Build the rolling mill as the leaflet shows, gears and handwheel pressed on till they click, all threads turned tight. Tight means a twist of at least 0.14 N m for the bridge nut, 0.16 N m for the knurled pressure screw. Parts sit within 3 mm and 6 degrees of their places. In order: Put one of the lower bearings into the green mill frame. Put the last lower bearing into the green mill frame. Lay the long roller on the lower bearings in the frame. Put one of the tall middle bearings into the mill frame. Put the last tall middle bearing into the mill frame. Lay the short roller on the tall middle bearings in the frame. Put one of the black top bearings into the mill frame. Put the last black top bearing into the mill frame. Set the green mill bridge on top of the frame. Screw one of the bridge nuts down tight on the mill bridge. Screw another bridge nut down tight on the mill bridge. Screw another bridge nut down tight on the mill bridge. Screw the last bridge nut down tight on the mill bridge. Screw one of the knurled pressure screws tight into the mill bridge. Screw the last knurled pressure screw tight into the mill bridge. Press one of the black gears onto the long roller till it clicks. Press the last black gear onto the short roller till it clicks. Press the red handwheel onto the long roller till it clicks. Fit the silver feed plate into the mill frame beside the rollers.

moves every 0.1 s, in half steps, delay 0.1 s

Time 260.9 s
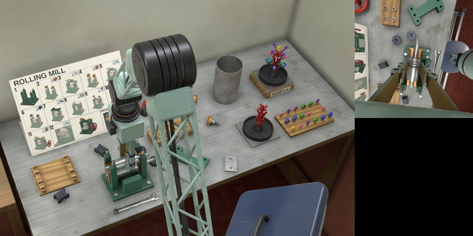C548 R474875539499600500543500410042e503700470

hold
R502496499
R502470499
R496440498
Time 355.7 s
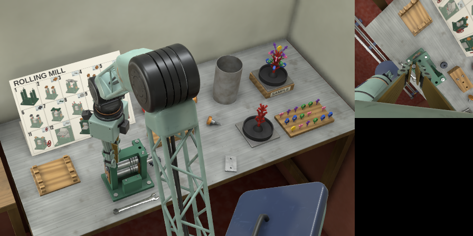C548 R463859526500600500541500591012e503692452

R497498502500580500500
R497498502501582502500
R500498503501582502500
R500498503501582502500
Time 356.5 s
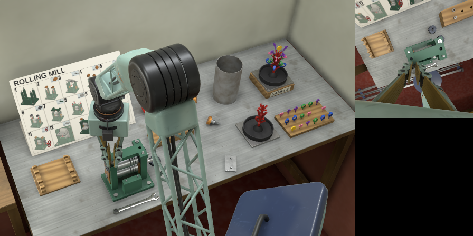C548 R463859526500600500600500490012e503692452

R500498503501582502500
R500498503502582499500
R500498503502582499500
R500498503500582500500
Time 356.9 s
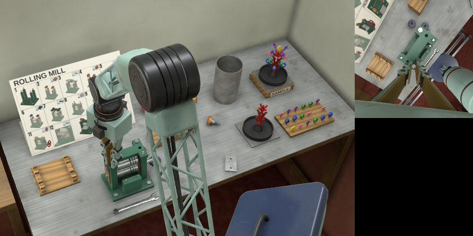C548 R463859526500600500576500435012e503692452

R500498503501580502500
R500498503501580502500
R500498503503582500500
R500498503500582500500
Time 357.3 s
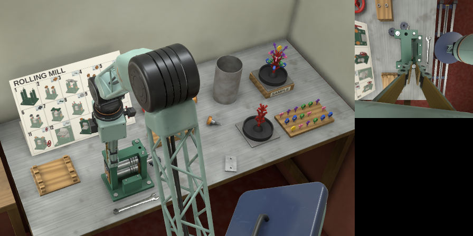C548 R463859526500600500524500403012e503692452

R500498503500582500500
R500498503500582500500
R498498501502580499500
R498498501502580499500
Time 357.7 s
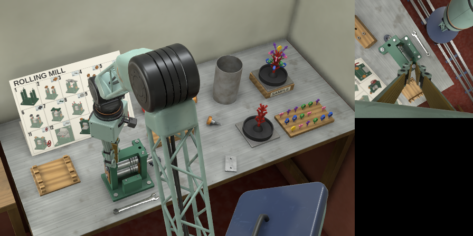C548 R463859526500600499463500407012e503692452

R498498501501572502510
R501498502501540502509
R500498500501512502500
R498498501
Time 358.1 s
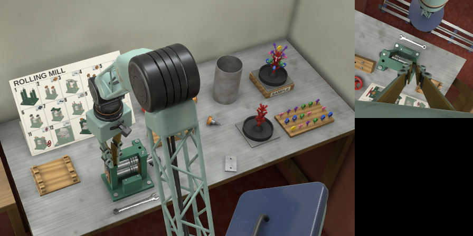C548 R463859526500600500424500435013e503692452

R500500500500494500500
R500500500500480500500
R500500500500464500500
R500500500500444500500
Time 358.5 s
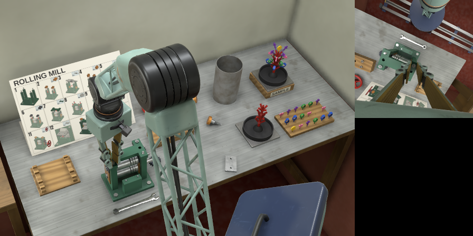C548 R462859527500600500428500431021e503692452

R500502500500428500500
R502500499500422500500
R500500500500420500500
R500500500500422500500
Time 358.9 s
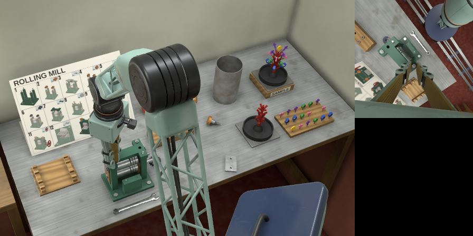C548 R463859527500600500470500404021e503692452

R500500500500422500500
R500500500500422500500
R500500500500420500500
R500500500500420500500
